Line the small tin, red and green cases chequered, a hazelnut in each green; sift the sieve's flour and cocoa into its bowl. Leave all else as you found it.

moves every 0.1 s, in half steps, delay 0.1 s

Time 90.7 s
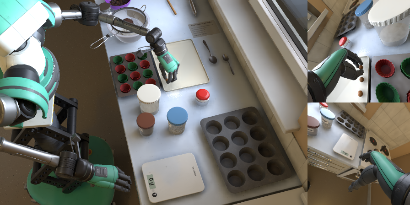C555 R456787370500600501599500510096t515488623i521606624m504606625r487607622l472604602e366688368 L507824514500600499430500571010t515467624i524441625m506443625r491460562l479461556e417775571

L428468485500482500500
L408488480501476501500
L398500477501474501500
L399500475500474500500
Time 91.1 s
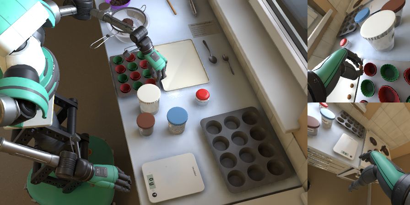C555 R456787370500600501599500510096t515488623i521606624m504606625r487607622l472604602e366688368 L490820511500600500420500560010t515467624i524441625m506443625r491460562l479461556e407774580

L414500477500478500500
L432500483500482503500
L461500490500488503500
L483500495t502497499m500501500
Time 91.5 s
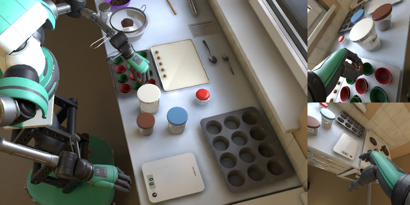C555 R456787370500600501599500510096t515488623i521606624m504606625r487607622l472604602e366688368 L475820507500600500412500548010t515467624i524441625m506443625r491460562l479461556e399774584

hold
hold
hold
hold
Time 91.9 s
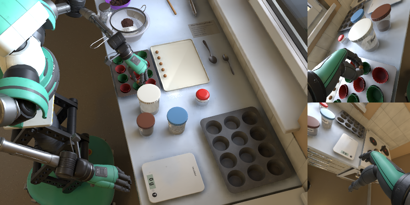C555 R456787370500600501599500510096t515488623i521606624m504606625r487607622l472604602e366688368 L475820507500600500412500548010t516467624i524441625m506443625r491460562l479461556e399774584

L499510499
L498518496t500497500i500502500
L498516496t500499500i500501500
L499508499t500501500i500499500m500499500
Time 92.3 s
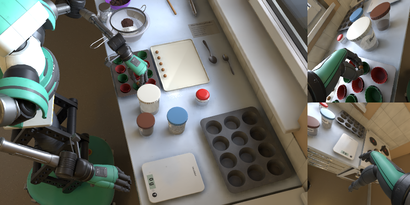C555 R456787370500600500599500510096t515488623i521606624m504606625r487607622l472604602e366688368 L474822506500600500412500548011t516468625i524441626m506443625r491460562l479461556e399776584

Lt500501500m500498500
Lt500502500i500498500m500497500
Lt500503500i500497500m500497500
Lt500504500i500495500m500496500
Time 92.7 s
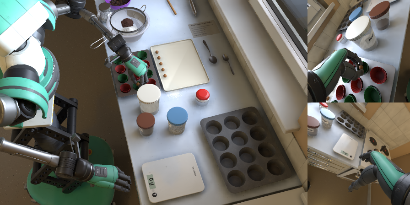C555 R456787370500600500599500510096t515488623i521606624m504606625r487607622l472604602e366688368 L474823506500600500412500548015t516470625i524439626m506440625r491460562l479461556e399776584

Lt500502500m500495500r500500502l500500502
hold
Li500498500
Lr500500501l500500501
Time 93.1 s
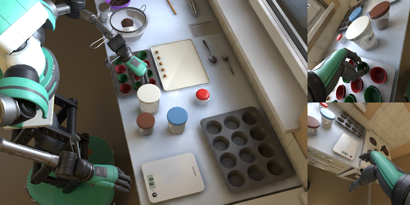C555 R456787370500600500599500510096t515488623i521606624m504606625r487607622l472604602e366688368 L474823506500600500412500548021t516471624i524436626m506436625r491460564l478461558e399776584

Li500498500
hold
hold
L507488504t499501500
L518478510500504500500t499504500i500496500m500497500r500500501
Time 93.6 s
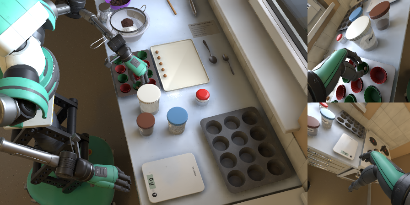C555 R456787370500600501599500510096t515488623i521606624m504606625r487607622l472604602e366688368 L474823506500600500412500548021t516471624i524435625m506435625r491460564l478461558e399775584

L543482524500514500500m500496500l501500501e516480503
L566494537500524500500i500498500
L584498547499530499500t500501500r499500501
L588500551499530499500
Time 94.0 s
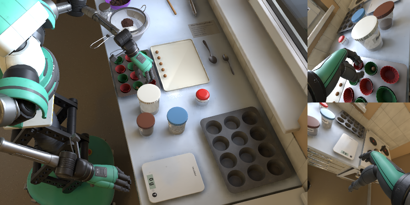C555 R456787370500600501599500510096t515488623i521606624m504606625r487607622l472604602e366688368 L484820512500600500419499558028t515475624i524431625m506432625r491460565l479461559e404772583

L581502547499526499500
L569506540500522500500
L559514533500514500500
L549518530
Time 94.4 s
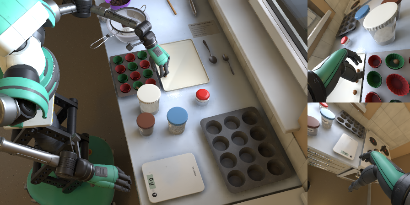C555 R456787370500600500599500510096t515488623i521606624m504606625r487607622l472604602e366688368 L500821521499600500430500572029t515475624i524431625m506431625r490460566l479461559e412772578

L531516519
L513508509
hold
L499500501501500499500
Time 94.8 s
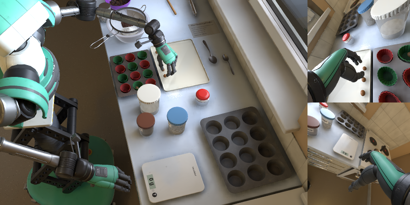C555 R456787370500600500599500510096t515488623i521606624m504606625r487607622l472604602e366688368 L506824525499600500431500572029t515475624i524431625m506431625r490460566l479461559e414773575

hold
hold
hold
L499510499
L497522497
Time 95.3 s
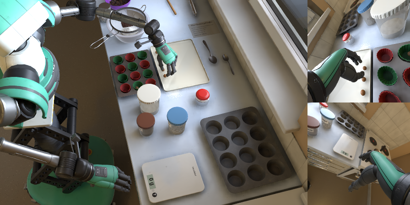C555 R456787370500600500599500510096t515488623i521606624m504606625r487607622l472604602e366688368 L506824525500600500431500572029t515475624i524431625m506431625r490460566l479461559e414773575

L497530497
L499528499t500497500i500503500m500502500
L500520500t500495500i500509500m500508500
Lt500495500i500505500m500510500
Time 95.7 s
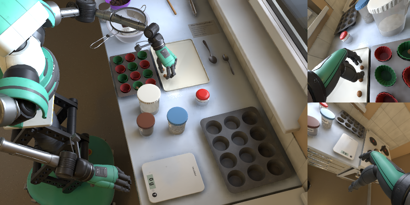C555 R456787370500600501599500510096t515488623i521606624m504606625r487607622l472604602e366688368 L506829524500600500431500572026t515474624i524433626m506432625r490460566l479461559e413775574

Lt500495500i500506500m500504500
L500500500t500496500i500504500m500504500
Lt500496500
Lt500499500m500501500
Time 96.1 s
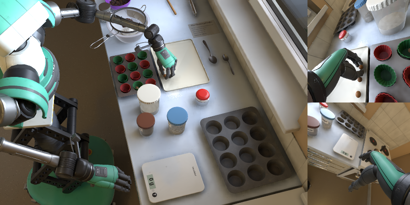C555 R456787370500600501599500510096t515488623i521606624m504606625r487607622l472604602e366688368 L506830525500600500431500572013t515468624i524440626m506440625r490460566l479461559e414775574

Lt500497499i499502499m500501500r500500498l500500499
Lt501496499i499504499m500502500r500500497l500500498
hold
Lr500499498l500500498
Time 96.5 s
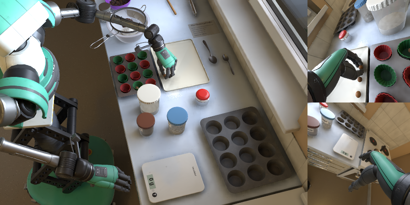C555 R456787370500600501599500510096t515488623i521606624m504606625r487607622l472604602e366688368 L506830525500600500431500572011t515467624i524441626m506442625r490460564l479461558e414775574

L500496500i500503499
L500474500t500496499r500499499
L492452501
L456448501
